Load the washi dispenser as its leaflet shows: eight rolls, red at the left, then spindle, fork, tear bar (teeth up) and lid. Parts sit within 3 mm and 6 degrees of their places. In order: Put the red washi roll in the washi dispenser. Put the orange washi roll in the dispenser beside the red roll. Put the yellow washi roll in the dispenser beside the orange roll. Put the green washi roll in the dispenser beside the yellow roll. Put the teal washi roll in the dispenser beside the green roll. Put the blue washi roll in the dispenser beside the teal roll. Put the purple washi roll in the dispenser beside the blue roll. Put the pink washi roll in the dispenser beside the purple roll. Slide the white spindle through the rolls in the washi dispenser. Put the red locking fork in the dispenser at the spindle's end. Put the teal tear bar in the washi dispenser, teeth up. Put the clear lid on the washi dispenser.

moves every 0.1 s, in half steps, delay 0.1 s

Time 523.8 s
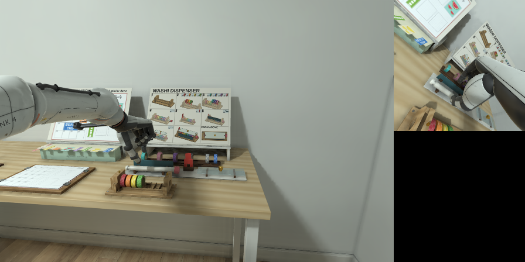C515 R440573450521595523512474596029t521531677i522602678m509562605r486557593l469556584e428516300

R477506605
R477506602
R481506595
R487504569
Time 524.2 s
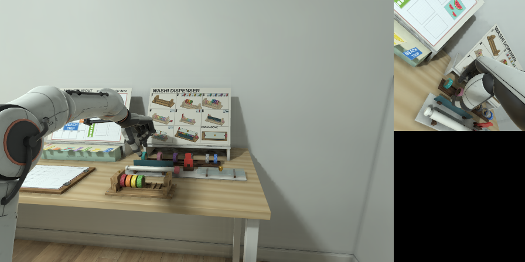C515 R435575473521595523512474596029t521531677i522602678m509562605r486557593l469556584e427524322

R491502545
R497496520
hold
R501496499
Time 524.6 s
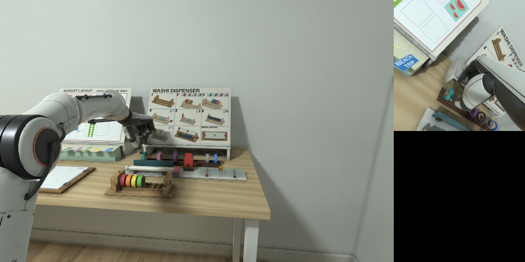C515 R434575479521595524512473596029t521531677i522602678m509562605r486557593l469556584e426527328

hold
R501500499
R503512497
R503526497
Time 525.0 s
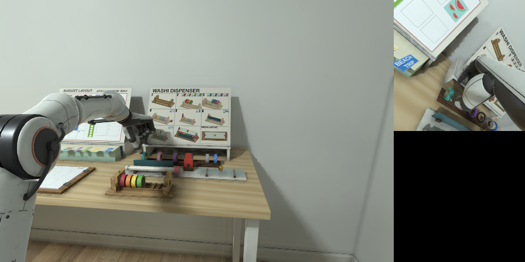C515 R434576479521595525512472595029t521531677i522602678m509562605r486557593l469556584e426526327

R501538499
R501540499
R500534497
R500522497
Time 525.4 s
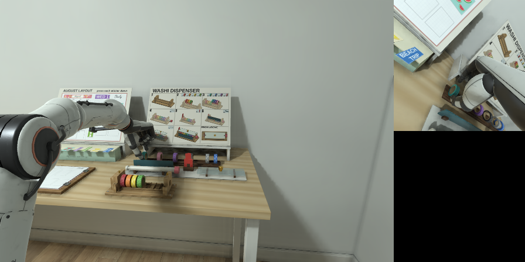C515 R434585479521595525512473595029t521531677i522602678m509562605r486557593l469556584e426527327

R500508497
hold
hold
hold
hold
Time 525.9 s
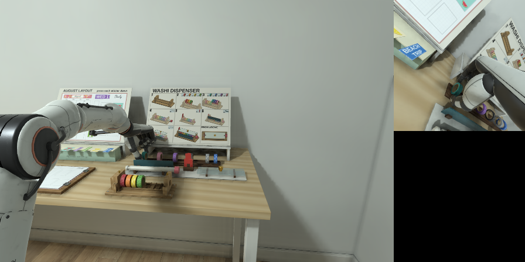C515 R434586479521595525512472595029t521531677i522602678m509562605r486557593l469556584e426526327

hold
R501496499
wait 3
Rt500505500i499496500
Ri499490500
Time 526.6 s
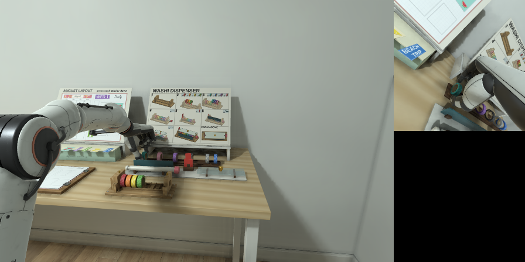C515 R434586479521595525512472595028t521532677i522601678m509562605r486557593l469556584e426527327

hold
Rt500504500i500495500
Rt500505499i501497499l501500500
Rt501511498i502492498m500500496r500501496l501501497
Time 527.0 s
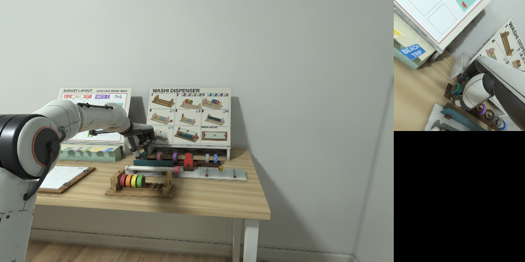C515 R434586479521595525512472595022t521535677i521596678m509561605r486557593l469556584e426526327

Rt501515496i502486496r500500496l501501496
Rm500500495r500500496
R501490499t501515497i501485497m500500495r500500496l501501497
R501476499r500500496l501501497
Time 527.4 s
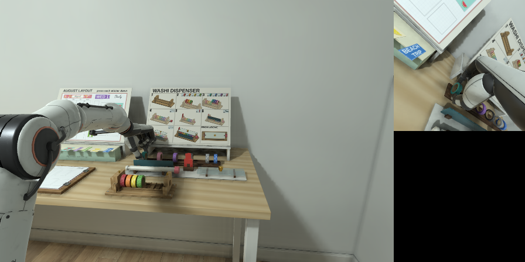C515 R434586479521595525512472595021t522537676i522596678m509562599r486557588l470557580e426527327

R504460484m500500496r500501496l501501497
R510446465i502485496m500500496r500501496l500501497
R517444441
R524460419m500500496r499501496l500501497
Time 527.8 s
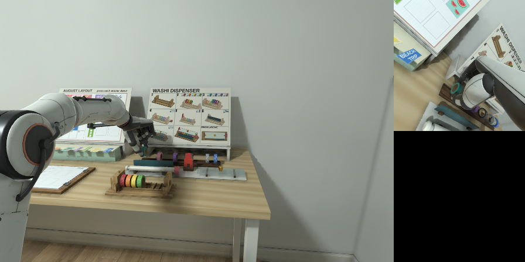C515 R436576472521594525512472595020t522537677i521595678m509562594r486558584l470558576e427523320

R527476405m500501496l500501497
R530488400
R531494398m500502498r500502498l500500498
R529498401
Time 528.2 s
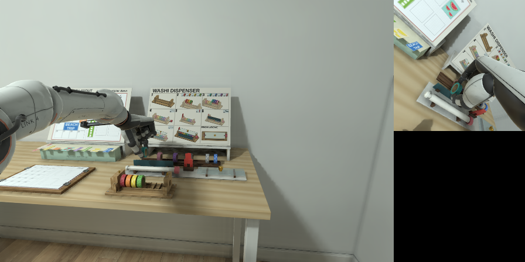C515 R441572451521594526511471595021t522537677i521595678m509563590r486559581l469559573e428516298

R529500398
R529502398
R530502400
R529502404
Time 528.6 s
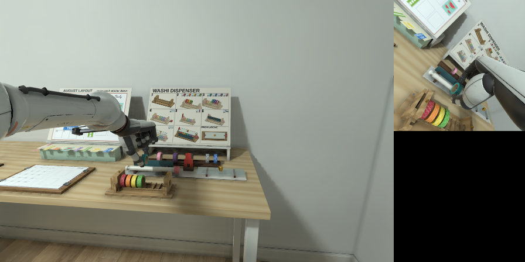C515 R447573429521594527511471595022t522537677i521595678m509564589r486560580l469559572e427515277

R523500421
R514500446
R509500472
R504502490
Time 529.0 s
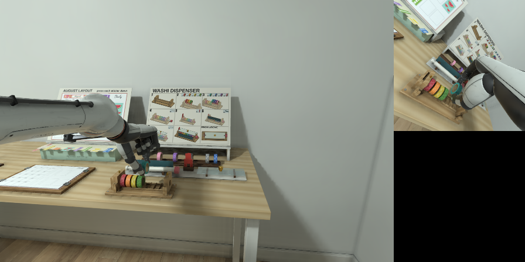C515 R451573417521594526512471595022t522537677i521595678m509564589r486560580l469559572e425517265

hold
R501500499497500500500
R501498499
hold
